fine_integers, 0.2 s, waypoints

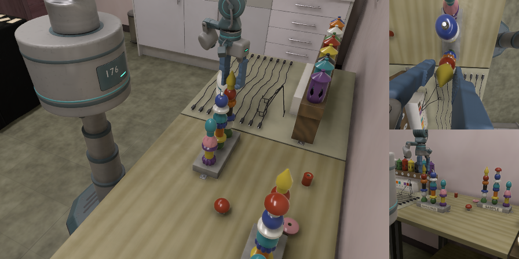R 530 126 249, 0 0 -100, -98 22 0, 41. Base. Camera 829 -688 731, -36 69 -62, 89 46 0
52957,12587,24887,19656,-24496,36,4076,0,0,0

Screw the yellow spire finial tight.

52989,11711,24860,24827,-19227,31,4075,0,5,2
